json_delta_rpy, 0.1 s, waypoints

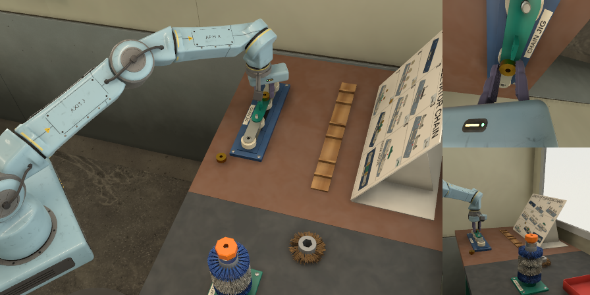R 766 76 65, 0 0 -100, -94 35 0, 26. Base. Camera 245 -832 1056, 26 61 -75, 87 -49 -10

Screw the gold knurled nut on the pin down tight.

{"arm": {"position": {"x": 2.3, "y": 3.1, "z": -1.0}, "rotation": {"roll": -0.1, "pitch": -0.5, "yaw": -14.2}, "grip": 0.01}, "base": {"forward": -0.2, "left": -0.1, "turn_left": 0.0}}
